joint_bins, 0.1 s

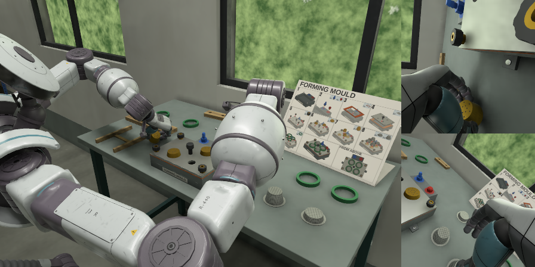R joints 137 79 -81 106 98 -71 -1, 698 -427 1036, 1 0 -100, 87 50 1, 58, tips 21 19 153, 34 97 155, 9 97 155. L joints 143 36 -107 128 58 -103 62, 650 139 897, 3 65 -76, -97 20 13, 38, tips 21 -29 153, 34 -87 154, 9 -88 155. Torso joints 280. Base. Camera 37 -964 1511, 56 70 -44, 78 -63 -3

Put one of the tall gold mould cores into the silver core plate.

128 128 128 128 128 128 128 125 128 128 128 128 128 128 128 128 128 131 129 131 128 132 128 126 51 128 128 128 128 128 128 128 128 128 128 128 128 128
